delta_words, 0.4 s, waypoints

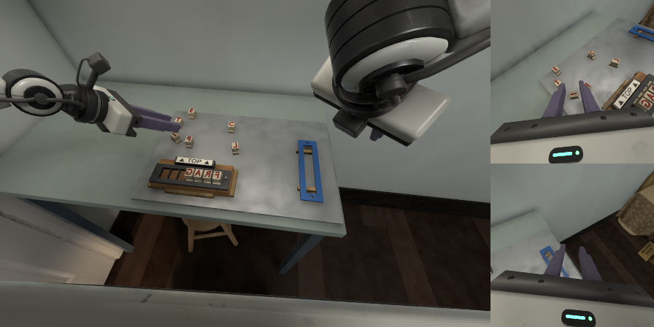R 215 248 266, 49 75 45, 68 0 -74, 35. L -202 366 405, 50 70 50, 71 0 -71, 35. Base. Camera 443, 0 80 59, 100 0 0

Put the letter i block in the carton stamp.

R right 3 tipright 1 L left 2 down 38 near 1 ccw 2 B500500500
